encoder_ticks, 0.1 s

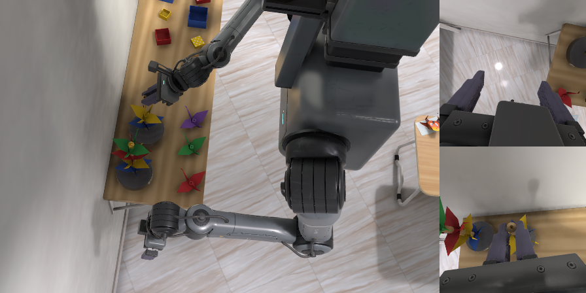R joints 9 46 -61 113 13 -56 -126, 429 -175 1035, 64 6 -77, 9 -100 0, 15. L joints -19 -1 1 116 1 -86 -2, 364 250 1029, 21 0 -98, 0 -100 0, 94. Torso joints 706. Base. Camera 284 612 2484, -5 -41 -91, -99 -8 10
2149,2568,1356,3328,2198,1414,619,15,1832,2040,2057,3372,2062,1075,2022,94,706,0,0,2048

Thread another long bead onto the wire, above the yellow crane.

2151,2553,1338,3288,2220,1442,609,12,1832,2040,2057,3372,2062,1075,2022,94,706,0,0,2048
